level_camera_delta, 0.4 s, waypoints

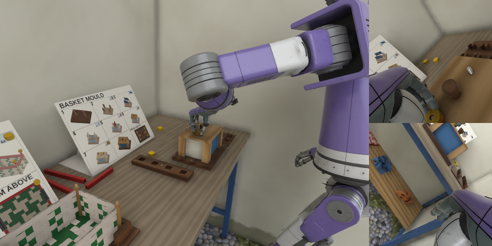R 603 534 876, -6 93 36, -96 -16 25, 96, tips 15 -12 123, 21 106 124, 4 106 125, -13 107 122. L 72 366 865, -7 99 7, 62 10 -78, 20, tips 17 -28 124, 24 -63 125, 5 -64 126, -10 -42 57. Base. Camera 1303, 1 36 93, 100 -4 0

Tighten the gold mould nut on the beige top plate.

R500500500t500500500i500500500r500500500 L500499499500567499485t499481494i499508498m500511496r500500499 B500500500
